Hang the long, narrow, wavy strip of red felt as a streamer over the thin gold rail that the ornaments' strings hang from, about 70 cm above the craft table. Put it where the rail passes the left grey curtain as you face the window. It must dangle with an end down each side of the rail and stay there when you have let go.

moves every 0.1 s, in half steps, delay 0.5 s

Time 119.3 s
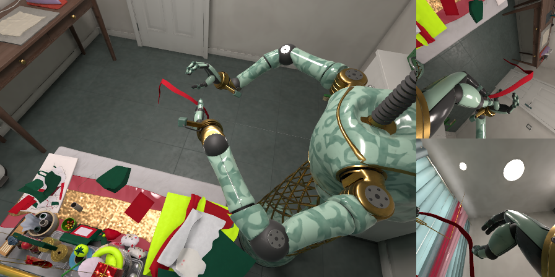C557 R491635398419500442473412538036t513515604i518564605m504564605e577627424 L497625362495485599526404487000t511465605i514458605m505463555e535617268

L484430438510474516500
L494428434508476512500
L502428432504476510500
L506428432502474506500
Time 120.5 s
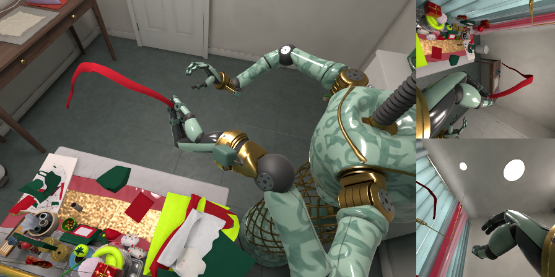C557 R491635398419500442473412538036t513515604i518564605m504564605e576627424 L488576316451464580561421502000t510465605i514458605m505463555e552604247

L512482462502468500500
L510496470502468498500
L510508474502468498500
L512518476502468498500
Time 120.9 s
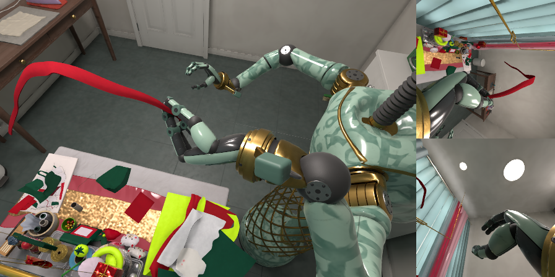C557 R491635398419500442473412538036t513515604i518564605m504564605e576627424 L489560300437463568561422514000t510465605i514458605m505463555e555599247

L514526474502470496500
L514540470504474494500
L516550468506478494500
L516554466506480494500
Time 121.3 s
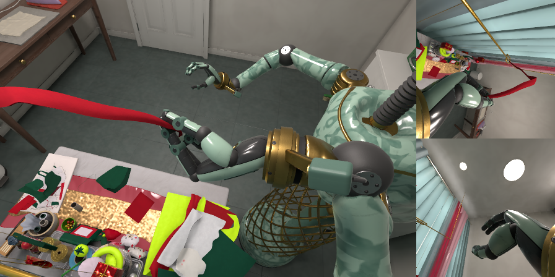C557 R491635398419500442473412538036t513515604i518564605m504564605e576627424 L490556290422464551555421528000t510465605i514458605m505463555e557595248

L514556466504482494500
L514550470504484494500
L512542476504486494500
L510530484502490496500
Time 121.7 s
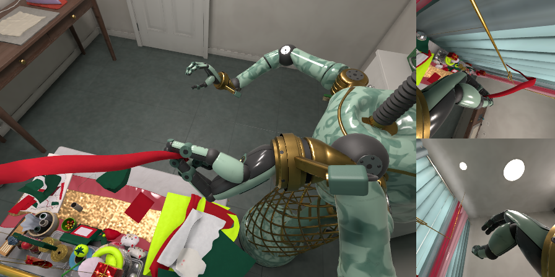C557 R491635398419500442473412538036t513515604i518564605m504564605e576627424 L492562283412465531545419537000t510465605i514458605m505463555e558597246

L506518492502494496500
L504506498
hold
hold
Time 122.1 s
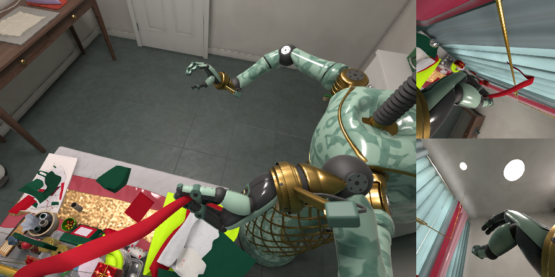C557 R491635398419500442473412538036t513515604i518564605m504564605e576627424 L495574275407467517537416540000t510465605i514458605m505463555e561602242

hold
L504500500
hold
hold
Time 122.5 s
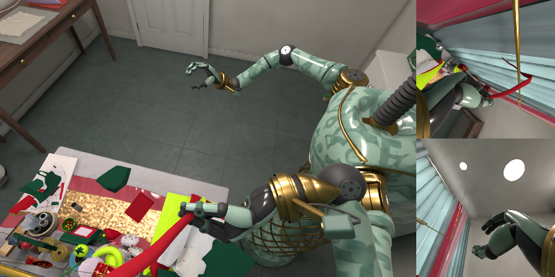C557 R491635398419500442473412538036t513515604i518564605m504564605e576627424 L496579272405470511532414540000t510465605i514458605m505463555e562604240

hold
hold
hold
hold
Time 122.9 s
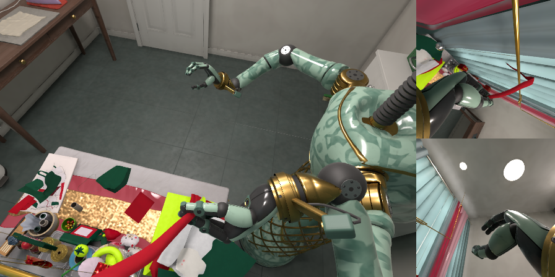C557 R491635398419500442473412538036t513515604i518564605m504564605e576627424 L496579272405470512532414540000t510465605i514458605m505463555e562604240

hold
hold
L506506500500492500500
L506514498500484500500
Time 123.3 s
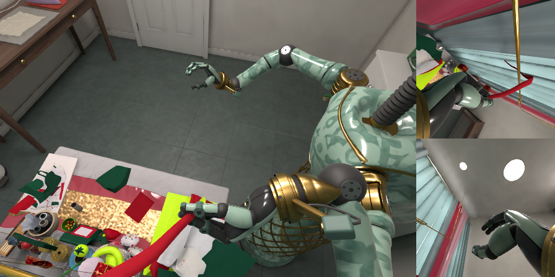C557 R491635398419500442473412538036t513515604i518564605m504564605e576627424 L496579272405470512532414540000t510465605i514458605m505463555e562605240

L506522496500478500500
L506528496500474500500e478500512
L506530496500480500500
L504528498500488500500
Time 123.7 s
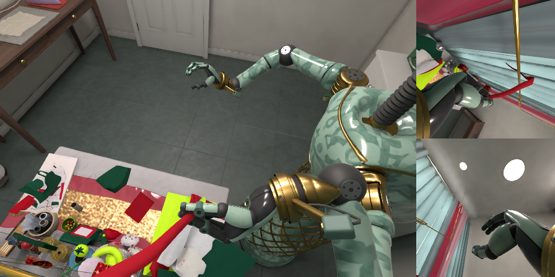C557 R491635398419500442473412538036t513515604i518564605m504564605e576627424 L496579272405470512532414540000t510465605i514458605m505463555e562605240

L504524496
L504522494
L502516494
L502508492
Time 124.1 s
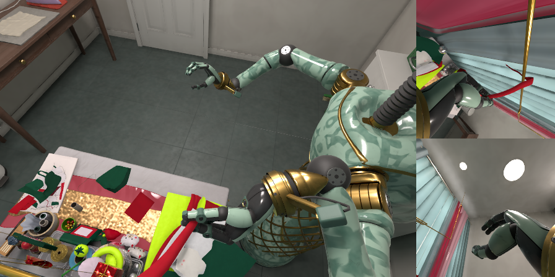C557 R491635398419500442473412538036t513515604i518564605m504564605e576627424 L496583271405470496526414545000t510465605i514458605m505463555e559604242

L502504496
hold
hold
hold
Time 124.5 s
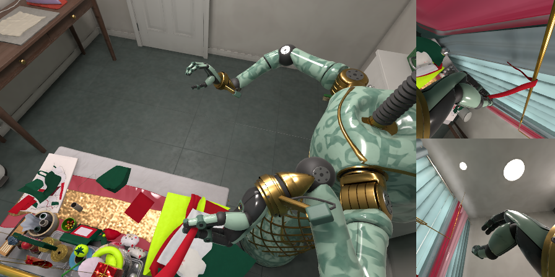C557 R491635398419500442473412538036t513515604i518564605m504564605e576627424 L496589270405469491523414546000t510465605i514458605m505463555e559606241

hold
hold
L504498502
L504498504
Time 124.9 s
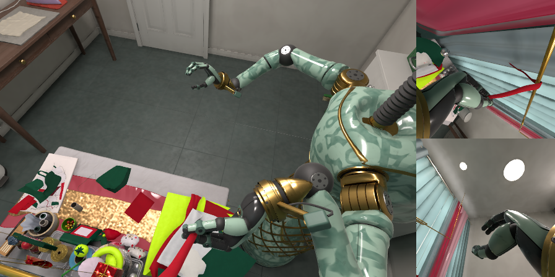C557 R491635398419500442473412538036t513515604i518564605m504564605e576627424 L496591269405470491523414546000t510465605i514458605m505463555e560607241

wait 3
Lt503494499i501506498
Lt503505501i500494501m500501503
Lt502517500i498479501m500501506
Lt502521499i498476501m500501506
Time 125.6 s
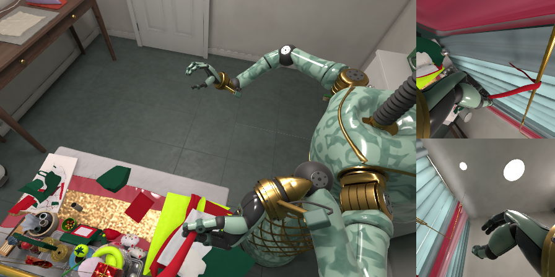C557 R491635398419500442473412538036t513515604i518564605m504564605e576627424 L496591269405470491523414546000t510465605i514458605m505463555e559607241

Li499480499m500500505
Li500491498m500500502
Li500498499
hold
hold
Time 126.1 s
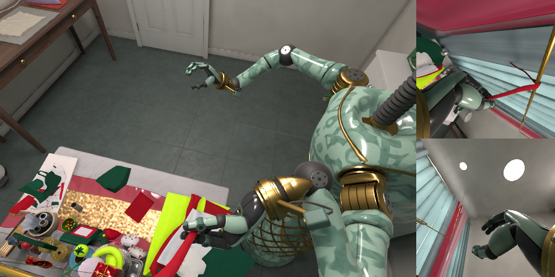C557 R491635398419500442473412538036t513515604i518564605m504564605e576627424 L496591269405470491523414546005t512473606i513448607m505464559e559607241

hold
Lt500508500i500492500
Lt500516500i500484500
Lt500515500
hold
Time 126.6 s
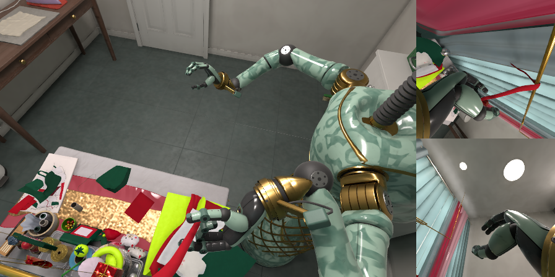C557 R491635398419500442473412538036t513515604i518564605m504564605e576627424 L496591269405470491523414546025t512486604i513435605m505464562e559607241

hold
hold
hold
hold
L514500500498504498500
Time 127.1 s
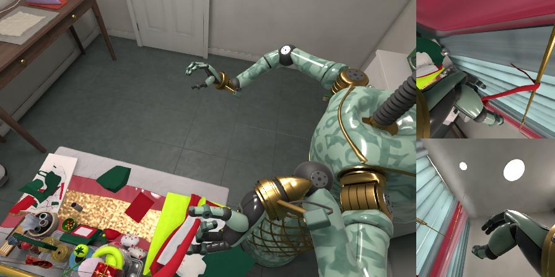C557 R491635398419500442473412538036t513515604i518564605m504564605e576627424 L496591269405470491523414546046t512500605i512420606m505464562e559607241

L524502496498508496500
L534502492498510494500
L544504490496514490500
L548504490496516488500
L546502494496518490500
L540492510496522490500
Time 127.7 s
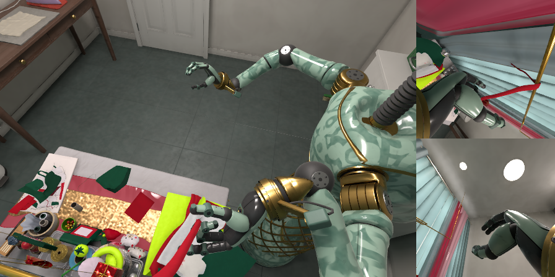C557 R491635398419500442473412538036t513515604i518564605m504564605e576627424 L497591269405470493523415547049t512503604i513419605m505464562e560607240

L534480530496524492500
L530472548496526494500
L526466558496530494500
L526464562496532494500
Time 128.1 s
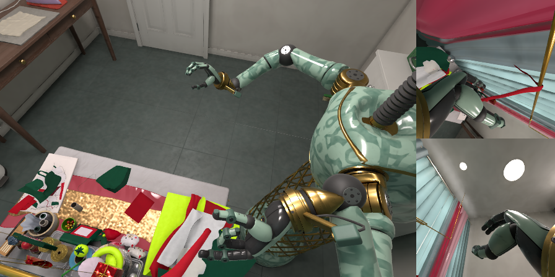C557 R491635398419500442473412538036t513515604i518564605m504564605e576627424 L506592267403477503522414546049t512503604i513419605m505464562e566611236

L528466558496530496500
L522474544496524498500
L516482530498518498500
L510490516
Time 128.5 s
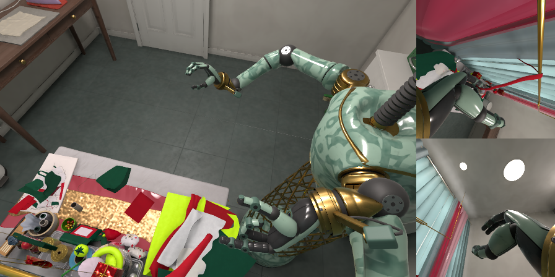C557 R491635397419500442473412538036t513515604i518564605m504564605e576628423 L513589273404483522525414544049t512503604i513419605m505464562e567609236

hold
hold
hold
hold
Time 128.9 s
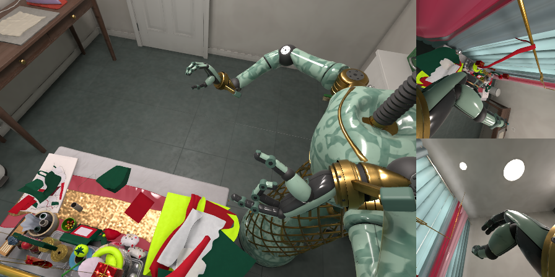C557 R491635398419500442473412538036t513515604i518564605m504564605e576628423 L518582286410488542531414541049t512503604i513419605m505464562e565602239

hold
L502500500
hold
hold
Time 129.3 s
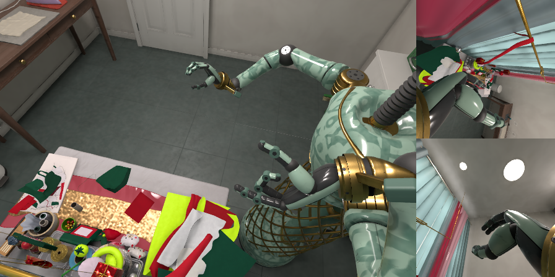C557 R491635398419500442473412538036t513515604i518564605m504564605e576627423 L519580288412489546532414540049t512503604i513419605m505464562e565601240

hold
hold
L504500500
hold
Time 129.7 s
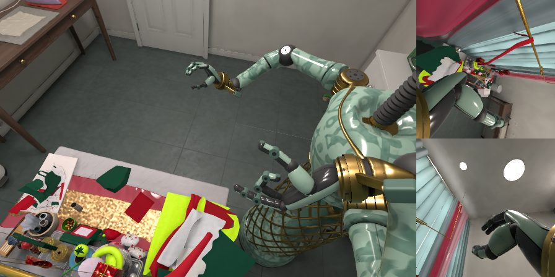C557 R491635398419500442473412538036t513515604i518564605m504564605e576627423 L519580288412489546532414540049t512503604i513419605m505464562e565601240

hold
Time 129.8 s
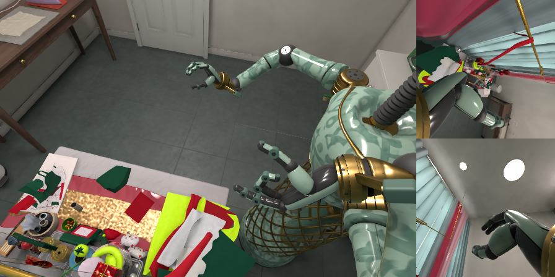C557 R491635398419500442473412538036t513515604i518564605m504564605e576627423 L518580288412489546532414540049t512503604i513419605m505464562e565601240

hold
hold
hold
hold
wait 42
done
